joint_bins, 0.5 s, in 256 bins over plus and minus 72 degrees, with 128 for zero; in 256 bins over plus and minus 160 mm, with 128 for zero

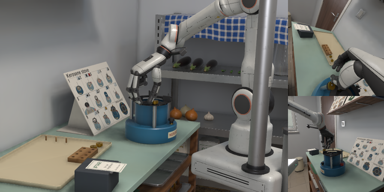R joints 5 -5 122 26 65 -108, 493 99 191, 0 1 -100, 46 89 1, 22, tips 23 47 175, 33 90 177, 9 90 177, -14 59 82, -31 58 74. Torso joints 457. Base. Camera -789 1433 607, 68 -70 -21, -72 -70 2

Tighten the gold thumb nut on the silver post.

132 132 124 127 131 124 55 128 125 129 128 128 128 128 128 128 128 128 128 128 128 128 128 128 128 128
